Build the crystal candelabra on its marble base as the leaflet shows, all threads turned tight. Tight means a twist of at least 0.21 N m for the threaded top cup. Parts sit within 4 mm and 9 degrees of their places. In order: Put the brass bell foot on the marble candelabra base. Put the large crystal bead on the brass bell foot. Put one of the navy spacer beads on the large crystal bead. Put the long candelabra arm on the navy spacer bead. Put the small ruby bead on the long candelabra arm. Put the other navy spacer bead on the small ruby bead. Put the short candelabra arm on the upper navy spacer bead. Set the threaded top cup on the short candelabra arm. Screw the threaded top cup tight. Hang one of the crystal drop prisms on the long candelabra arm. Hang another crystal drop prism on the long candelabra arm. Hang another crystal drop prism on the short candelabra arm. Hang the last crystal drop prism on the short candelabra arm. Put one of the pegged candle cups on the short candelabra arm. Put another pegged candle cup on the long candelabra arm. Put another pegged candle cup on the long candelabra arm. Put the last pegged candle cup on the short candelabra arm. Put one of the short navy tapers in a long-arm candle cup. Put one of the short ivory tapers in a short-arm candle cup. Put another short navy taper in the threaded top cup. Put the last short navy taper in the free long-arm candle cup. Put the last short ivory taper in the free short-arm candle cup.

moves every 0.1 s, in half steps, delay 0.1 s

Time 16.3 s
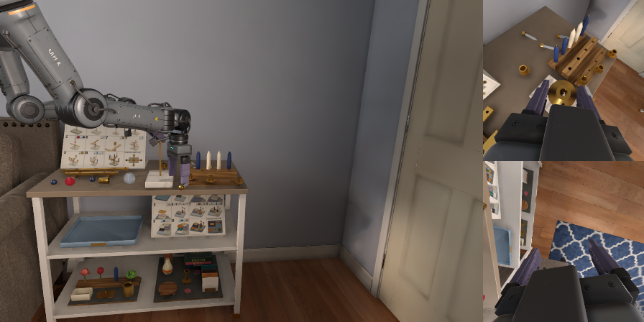C514 R452586532500600500559500419094e407517455 L416566618555570545564500423056e321528530

L498512499
L498512499499500502500
hold
hold
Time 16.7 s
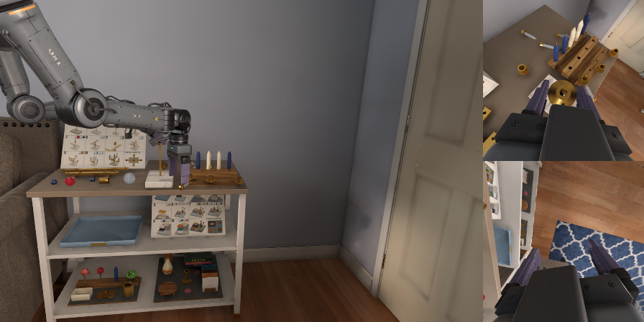C514 R452586532500600500559500419094e407517455 L416569619555571545564500423055e322528530

L496524499
L494550498
L494562498
L495564496
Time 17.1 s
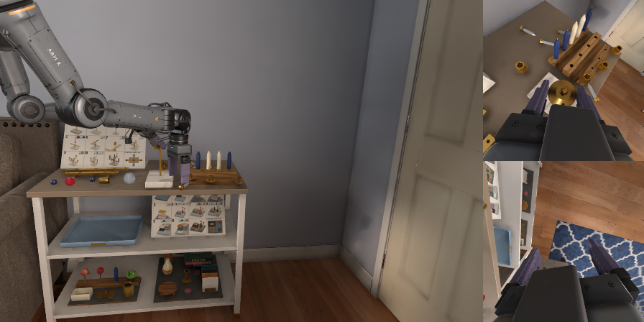C514 R452586532500600500559500419094e407517455 L416577619555570545564500423056e321528531

L497566497
L497564497
L496562499
L497562500
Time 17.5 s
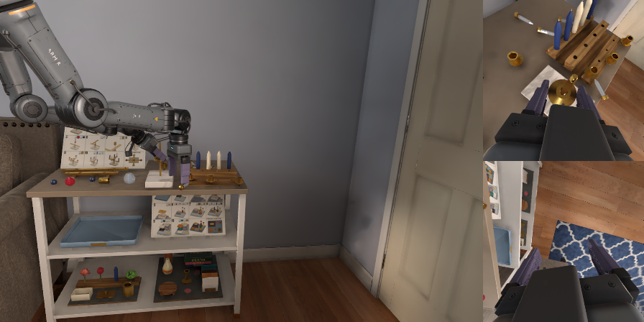C514 R452586532500600500559500419094e407517455 L415590618555570545564500423056e323527532

L497560500
L497556500
L497546500
L497534500
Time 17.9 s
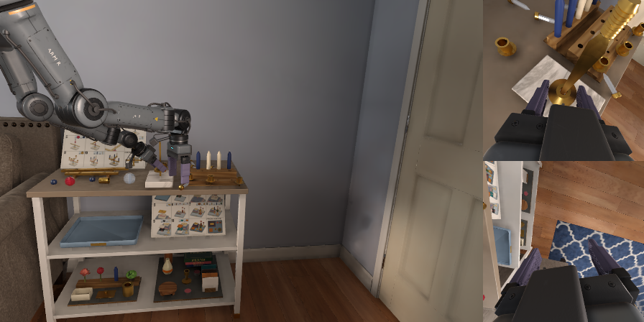C514 R452586532500600500559500419094e407517455 L415604618555571545564500423055e327525536

L497522500
L497512500
hold
hold
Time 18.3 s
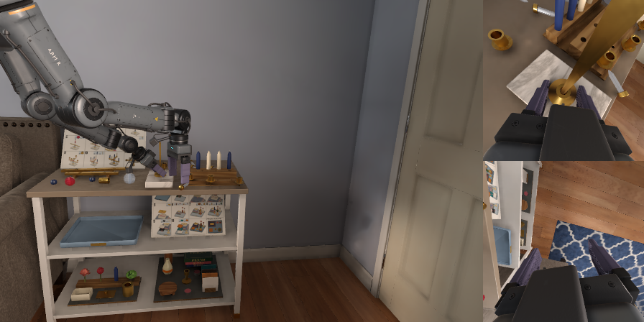C514 R452586532500600500559500419094e407517455 L415607618555571545564500423055e329525538

hold
L499500502500498500515
hold
hold
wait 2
